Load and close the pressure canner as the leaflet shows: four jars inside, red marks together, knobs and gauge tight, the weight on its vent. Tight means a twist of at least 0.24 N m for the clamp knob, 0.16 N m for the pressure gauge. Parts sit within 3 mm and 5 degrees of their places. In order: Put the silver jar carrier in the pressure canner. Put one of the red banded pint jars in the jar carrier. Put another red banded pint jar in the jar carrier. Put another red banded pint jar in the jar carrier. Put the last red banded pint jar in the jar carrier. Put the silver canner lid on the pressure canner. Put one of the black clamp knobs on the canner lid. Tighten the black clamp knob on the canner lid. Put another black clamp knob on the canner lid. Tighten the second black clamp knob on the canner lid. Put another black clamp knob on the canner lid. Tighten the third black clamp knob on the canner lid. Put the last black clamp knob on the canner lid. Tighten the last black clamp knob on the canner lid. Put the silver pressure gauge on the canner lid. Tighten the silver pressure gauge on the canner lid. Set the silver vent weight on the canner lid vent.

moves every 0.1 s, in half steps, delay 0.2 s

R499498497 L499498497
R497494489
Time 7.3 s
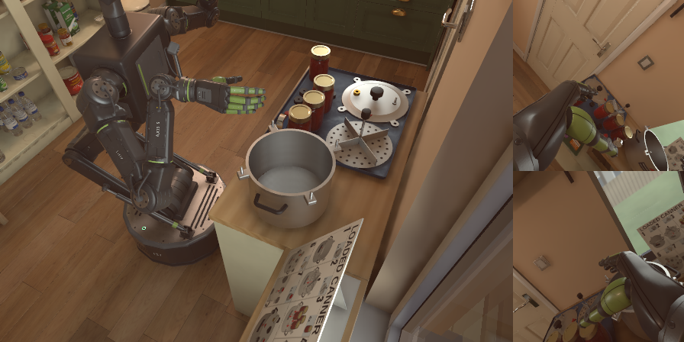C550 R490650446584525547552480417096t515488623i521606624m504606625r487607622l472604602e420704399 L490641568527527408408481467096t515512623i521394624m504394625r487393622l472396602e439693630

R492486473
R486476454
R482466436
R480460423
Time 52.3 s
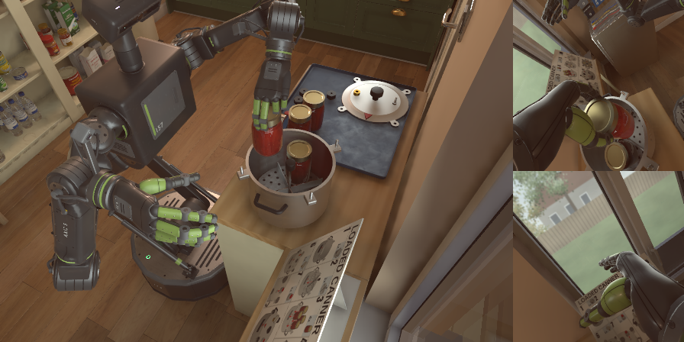C550 R473625339592525530535480409096t515488623i521606624m504606625r487607622l472604602e393690340 L498654419501600501531499595064t515493625i524413626m506415625r490458556l478458551e511633512

L499494506
hold
L499494506
hold
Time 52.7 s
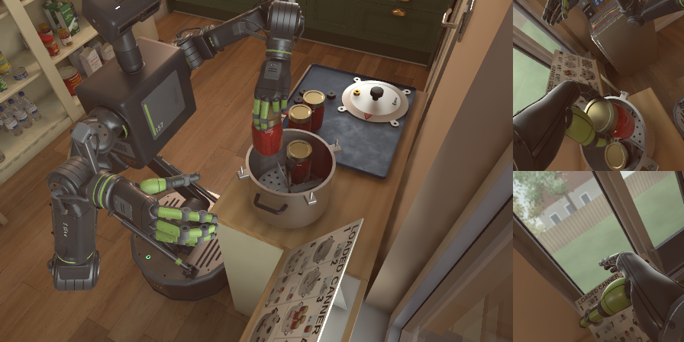C550 R473625339592525530535480409096t515488623i521606624m504606625r487607622l472604602e393690340 L498654419501600501531499595064t515493625i524413626m506415625r490458556l478458551e511633513

hold
L498522504
L498550504501500498500
L499576502
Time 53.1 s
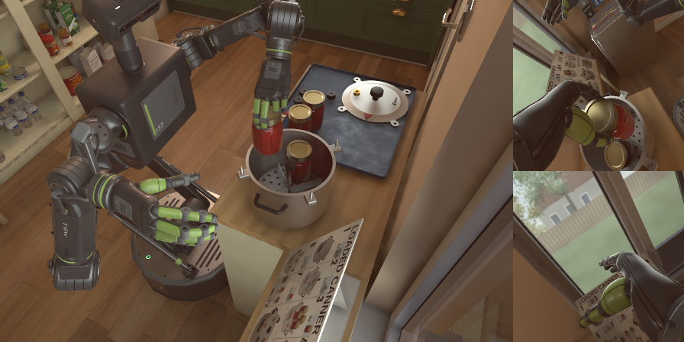C550 R473625339592525530535480409096t515488623i521606624m504606625r487607622l472604602e393690340 L498654420501600501531499595064t515493625i524413626m506415625r490458556l478458551e511633513

L499588502e514540517
L498596504e513542518
L498592504e511540513
L498582504e509538512
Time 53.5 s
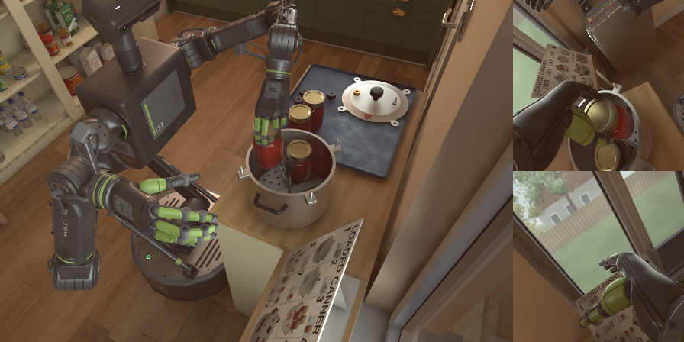C550 R473625339592525530535480409096t515488623i521606624m504606625r487607622l472604602e393690340 L498670420501600501531498595064t515493625i524413626m506415625r490458556l478458551e514640515

L498568504e507532504
L499548502e505524503
L499530502e504516502
L498518504e502510501
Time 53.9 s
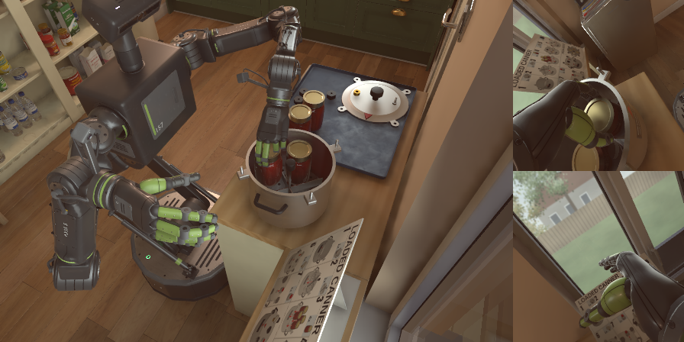C550 R473625339592525530535480409096t515488623i521606624m504606625r487607622l472604602e393690340 L498687420501600501532499595064t515493625i524413626m506415625r490458556l478458551e516648518

L498512504e501506503
Le500502500
L499496502
hold
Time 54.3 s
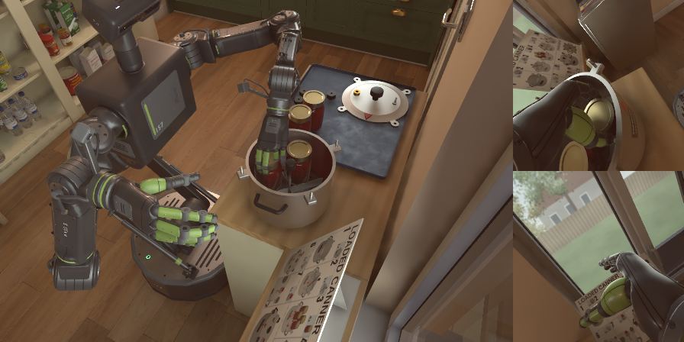C550 R473625339592525530535480409096t515488623i521606624m504606625r487607622l472604602e393690340 L498695420501600501532499595064t515493625i524413626m506415625r490458556l478458551e517651518

hold
L498500504t501481498i498510499m501510498
Lt500499500i500501500m500501500
Lt500502500i500498500m500498500
Lt500503500i500495500m500496500
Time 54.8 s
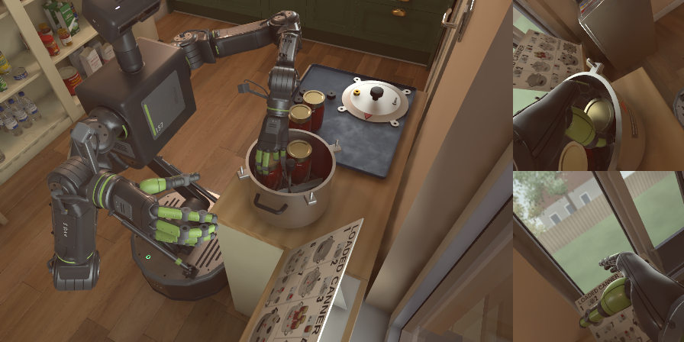C550 R473625339592525530535480409096t515488623i521606624m504606625r487607622l472604602e393690340 L498695420501600500532499595065t515494625i524413626m506415625r490458556l478458551e517652518

Lt500507500i500491500m500489500r500501502l500501501
Lt500507500i500492500m500490500l500501504
L501498503t500504500i500496500m500494500r500501506l500501503
Lr500501504l501501505
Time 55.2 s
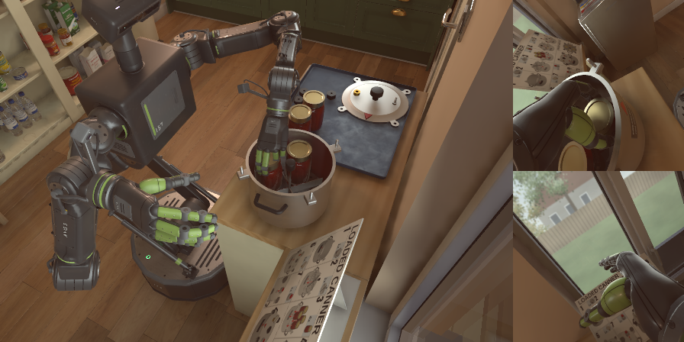C550 R473625339592525530535480409096t515488623i521606624m504606625r487607622l472604602e393690340 L498695420501600500532499595072t515497625i524410625m506411625r490458556l478459551e517652518

Ll501501504
Lr500500502l501501504
Lr500500502l500500502
Lr500500502l500500502
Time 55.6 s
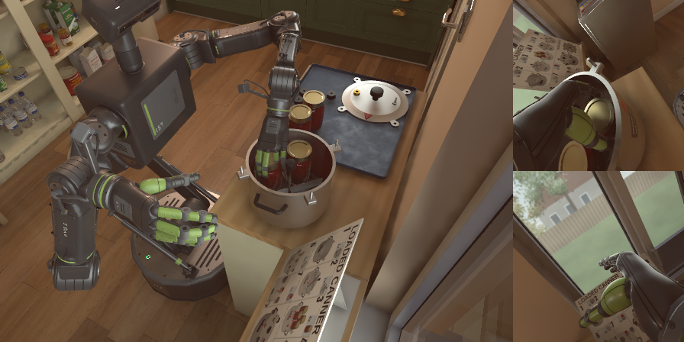C550 R473625339592525530535480409096t515488623i521606624m504606625r487607622l472604602e393690340 L498695420501600501532499595084t514503625i524404626m506403625r490460562l479460557e517652518

Lr500500502l500500501
L498488504r500500502
L500470504
L503444506
L508422515
